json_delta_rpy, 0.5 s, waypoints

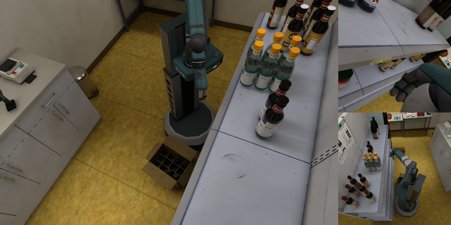R 408 -199 1264, -5 3 -100, 85 -53 -5, 47, tips 15 16 124, 21 78 125, 4 78 125. Base. Camera 900 -599 2104, -49 21 -85, 53 84 -10

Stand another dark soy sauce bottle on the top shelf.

{"arm": {"position": {"x": 0.0, "y": -0.2, "z": -118.7}, "grip": 0.50, "thumb": {"thumb_x": 0.1, "thumb_y": -0.4, "thumb_z": 0.0}, "index": {"index_x": 0.0, "index_y": 0.1, "index_z": 0.3}, "middle": {"middle_x": -0.2, "middle_y": 0.1, "middle_z": 0.0}}}
